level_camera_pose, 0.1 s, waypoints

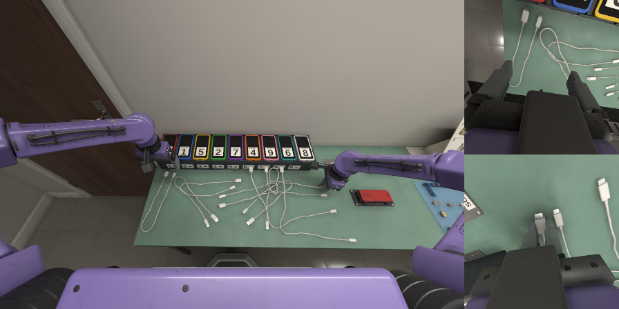R 407 719 324, 0 100 0, -20 0 -98, 15. L -258 563 338, 0 100 0, 100 0 0, 94. Base. Head 0 55. Camera 1541, 0 82 57, 100 0 0
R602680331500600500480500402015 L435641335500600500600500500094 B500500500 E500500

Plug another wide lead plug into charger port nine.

R602673331500600500480500402000 L436641334500600499600500500094 E501500
